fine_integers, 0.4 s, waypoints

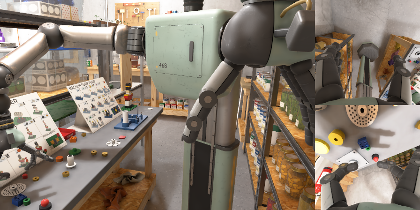R 552 -290 100, -5 32 -95, -100 -1 5, 41, tips 0 -30 129, 23 103 129, 0 29 130, -23 100 131. L 465 387 397, 0 -1 -100, 54 -84 0, 126, tips 0 76 145, 23 -74 147, 0 -74 147, -23 -74 147. Base. Camera 736 483 502, -71 -66 -25, -69 73 1
55174,-28980,9961,-20632,20687,3908,4132,0,-3030,12880,2303,10274,12910,0,2872,13049,-2303,10033,13123,46470,38724,39704,30090,8869,-55,12610,0,7572,14487,2303,-7404,14655,0,-7404,14655,-2303,-7405,14655,0,0,0

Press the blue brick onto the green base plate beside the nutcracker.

55852,-28895,4308,-23515,17618,4837,4131,0,-3036,12877,2303,10279,12932,0,2912,13035,-2303,10332,12837,46420,38714,39738,30082,8864,-66,12610,0,7574,14486,2303,-7404,14655,0,-7405,14655,-2303,-7405,14655,9,15,4
